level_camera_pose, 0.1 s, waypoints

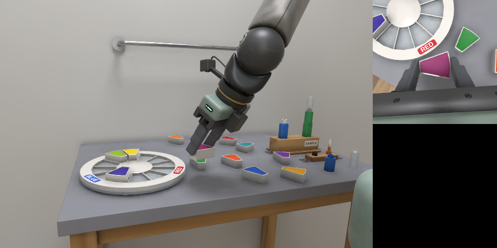R 35 148 528, -40 85 34, 65 0 76, 50. Camera 1009, 0 19 98, 100 -2 0
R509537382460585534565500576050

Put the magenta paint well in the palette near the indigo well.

R504537381473585545586500552040
